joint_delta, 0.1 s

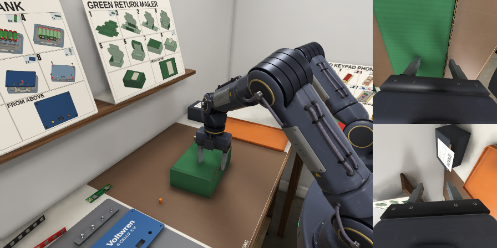R joints 15 45 -45 74 -83 -78 159, 623 -444 165, 81 50 -30, -34 0 -94, 60. L joints -18 43 9 89 -29 60 -43, 487 37 85, 2 0 -100, -100 -7 -2, 74. Torso joints 450. Base. Camera 192 696 593, 46 -77 -45, -86 -52 0

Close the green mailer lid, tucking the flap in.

R500500500499500500501500 L504505501497505504496501 B500500500
